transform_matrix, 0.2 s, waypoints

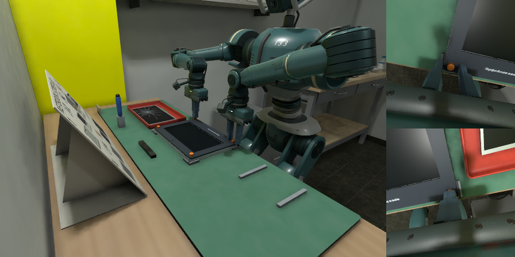R 350 -134 52, 0 0 -100, 7 -100 0, 0. L 332 109 43, 0 0 -100, 8 -100 0, 30. Base. Camera 793 647 392, -44 -80 -41, -88 48 2
right matrix: 0.997 0.071 -0.001 0.350 0.071 -0.997 -0.001 -0.134 -0.001 0.001 -1.000 0.052; gripper: 0.000
left matrix: 0.997 0.078 -0.001 0.332 0.078 -0.997 0.001 0.109 -0.001 -0.002 -1.000 0.043; gripper: 0.030
base: 0.000 0.000 0.000

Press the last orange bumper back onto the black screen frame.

right matrix: 0.998 0.071 -0.001 0.351 0.071 -0.998 -0.001 -0.134 -0.001 0.001 -1.000 0.052
left matrix: 0.997 0.078 -0.001 0.332 0.078 -0.997 0.001 0.109 -0.001 -0.001 -1.000 0.043
